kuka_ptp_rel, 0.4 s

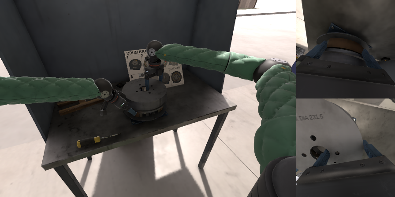R joints 85 64 -82 103 -93 93 24, 769 -432 961, 0 -1 -100, 26 -97 1, 97. L joints 97 16 -108 103 83 -40 16, 716 -233 901, 14 -53 -83, 97 26 0, 110. Torso joints 627. Base. Head -29 36. Camera 147 -51 1401, 70 -39 -60, -48 -88 0

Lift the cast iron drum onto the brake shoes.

R: PTP_REL {A1 -0.33, A2 0.02, A3 0.25, A4 -0.36, A5 0.65, A6 -0.57, A7 -0.33}
R: GRIP(86.9)
L: PTP_REL {A1 0.76, A2 -0.12, A3 -0.74, A4 -0.09, A5 0.80, A6 0.34, A7 -0.33}
SET_torso({t1 -2.8})
